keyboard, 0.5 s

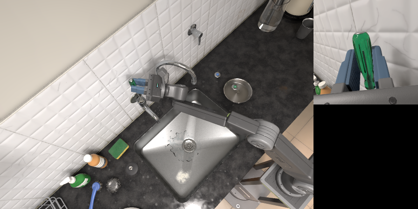R -181 668 370, -96 -26 10, 10 1 100, 21. Camera 1914, -13 91 39, 99 14 0

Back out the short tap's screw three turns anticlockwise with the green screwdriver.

> d1 r12 q13 j1 x21
